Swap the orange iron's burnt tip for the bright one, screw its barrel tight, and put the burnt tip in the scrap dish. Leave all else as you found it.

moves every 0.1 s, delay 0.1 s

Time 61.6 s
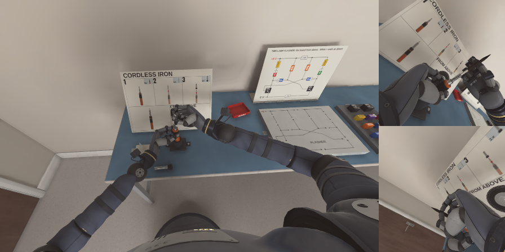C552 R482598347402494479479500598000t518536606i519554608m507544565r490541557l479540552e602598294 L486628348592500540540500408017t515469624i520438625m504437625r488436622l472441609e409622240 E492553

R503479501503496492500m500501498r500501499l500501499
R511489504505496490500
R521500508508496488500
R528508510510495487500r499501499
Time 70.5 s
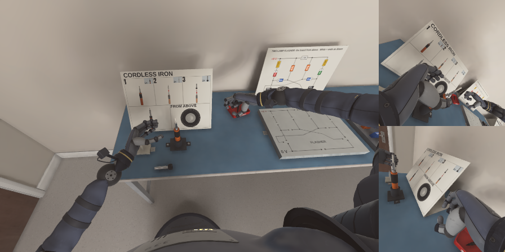C552 R548625375453588491431470566012t517527607i518566608m506544574r490541566l479539560e619554303 L469613341591499540540500409060t515491625i521416626m504416626r487415622l473413609e405619225 E492553

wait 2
R500501500
R501501501
hold
R500500500
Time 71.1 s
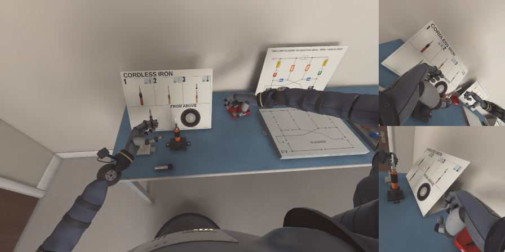C552 R549626376453588491431470566012t517527607i518566608m506544574r490541566l479539560e619554303 L469613341591499540540500409060t515491625i521416626m504416626r487415622l473413609e405619225 E492553

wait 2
Lt500501500i499499500m500501499
Lt500505500i498493500m500512496r500507499l500501500
Lt500513500i496486500m501530480r501527489l502518500
Lt500518499i495483499m502536462r502543465l505540486
Lt500517498i496485498m502528459r502536450l507546462
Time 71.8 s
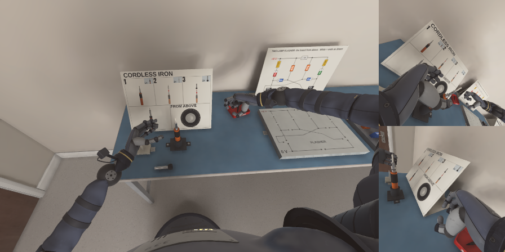C552 R549626376453588491431470566012t517527607i518566608m506544574r490541566l479539560e619555303 L469613341591499540540500409061t515496625i519409626m504429620r488425620l473417610e405619225 E492553

Lr502517457l504528453
Lr501503477
Lm500501494l500498487
Lm500500495r500500498l501500498
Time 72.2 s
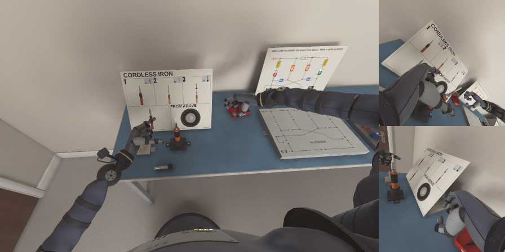C552 R549626376453588491431470566012t517527607i518566608m506544574r490541566l479539560e619555303 L469613341591499540540500409071t515512623i516396624m506457579r490460568l479462565e405619225 E492553

Lm500499496l500500498
Rt500500501i500501502m500500501 Ll500500498
Rt501494509i499509511m500499511r500500503l500499501 Ll500500498
Rt501480517i499523517m498514534r499501526l501497513
